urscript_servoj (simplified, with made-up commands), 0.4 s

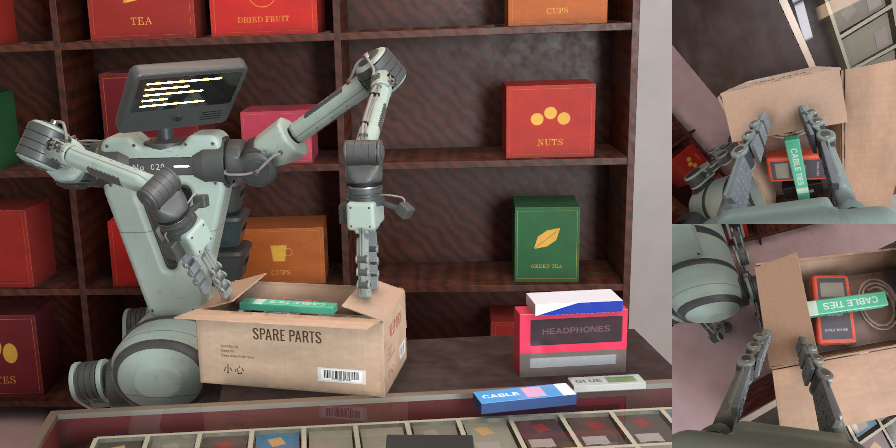R joints 107 -9 -113 56 -30 85 -94, 483 188 733, -47 22 -85, 51 86 -6, 40. L joints -16 127 -1 98 124 -68 87, 473 479 732, 0 1 -100, 98 -17 -1, 45. Torso joints 142. Camera 2128 596 1240, -97 -10 -23, -9 99 -4
right: servoj([1.8725, -0.1558, -1.9760, 0.9723, -0.5171, 1.4764, -1.6478])
right: rq_move(168)
left: servoj([-0.2815, 2.2093, -0.0228, 1.7177, 2.1637, -1.1905, 1.5121])
left: rq_move(155)
set_torso([0.142])

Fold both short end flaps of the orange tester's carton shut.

right: servoj([1.8614, -0.1622, -1.9862, 0.9927, -0.5409, 1.4359, -1.6400])
right: rq_move(167)
left: servoj([-0.3116, 2.1963, -0.0220, 1.7363, 2.1450, -1.1519, 1.5297])
